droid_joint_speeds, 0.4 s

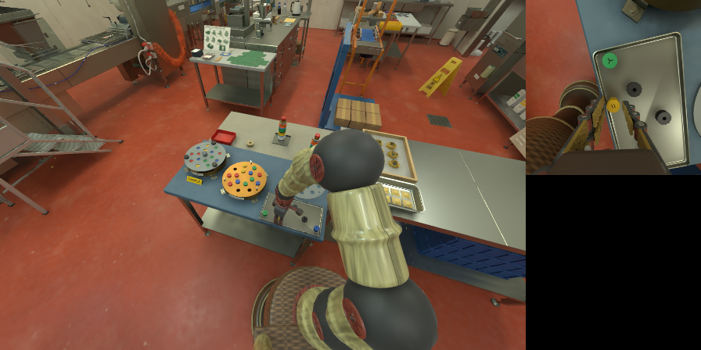R joints -12 5 45 109 -1 21 -47, 434 88 896, 1 0 -100, 87 -50 1, 36. Torso joints 277. Camera 52 191 1761, 62 -2 -79, -2 -100 0

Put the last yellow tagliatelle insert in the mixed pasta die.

[0.00, 0.00, 0.00, 0.00, 0.00, 0.00, 0.00, 0.87, 0.000]
